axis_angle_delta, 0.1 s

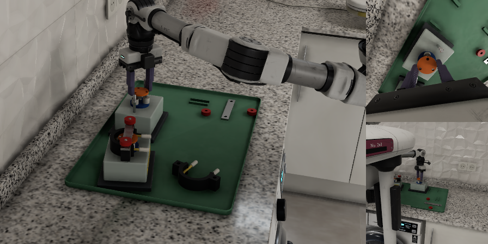R 856 24 1022, 0 0 -100, -56 -83 0, 47. Base. Camera 255 1425 1762, 28 -83 -48, -94 -34 5

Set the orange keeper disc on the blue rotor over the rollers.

position: 0.0 0.1 -0.4; gripper: 3.7
